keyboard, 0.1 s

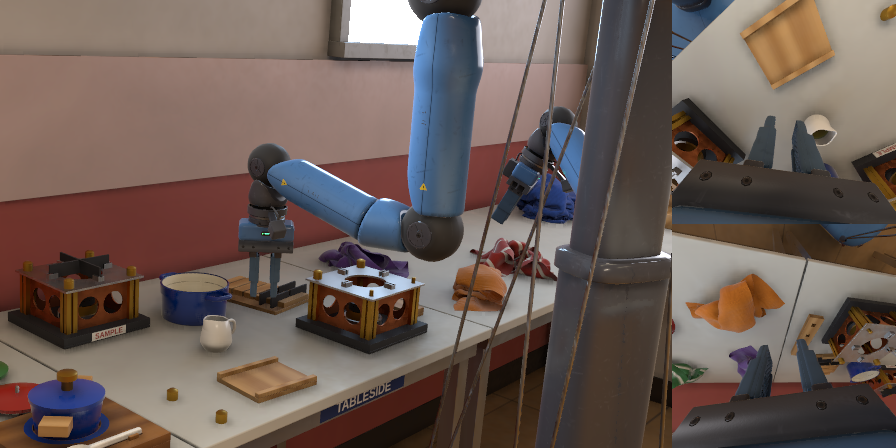R 381 384 1847, -39 91 15, -35 0 -94, 34. L -95 478 1508, 1 100 1, -100 1 -9, 24. Base. Camera 613, 2 23 97, 100 -7 0

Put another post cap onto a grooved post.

L> a13 f1 s20 e5 z3
